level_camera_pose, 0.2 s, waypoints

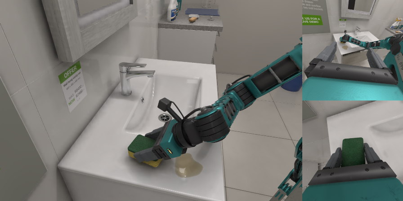R -17 422 376, -71 64 28, 37 0 93, 67. L 419 84 114, -71 26 66, 68 -1 74, 94. Camera 1275, 0 57 82, 100 0 0
R496605344429564528537500593067 L605521279429526566568499574094

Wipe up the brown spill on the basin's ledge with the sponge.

R504606337426564521527500596048
